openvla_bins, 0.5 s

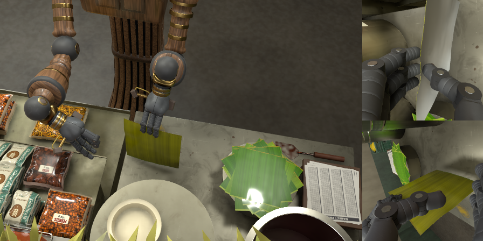R -263 85 1320, 76 52 39, -57 24 79, 39, tips 0 17 124, 23 74 147, 0 74 147, -23 74 147. L -100 31 1370, -24 83 51, 26 -45 85, 0, tips 0 9 144, 23 -11 147, 0 -8 146, -23 -11 147. Camera 2410, 7 -48 -87

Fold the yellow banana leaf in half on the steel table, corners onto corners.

128 128 128 128 128 128 80 128 128 128 128 128 128 128 128 128 128 128 128 126 133 128 130 130 127 0 128 128 128 128 128 128 128 128 128 128 128 128
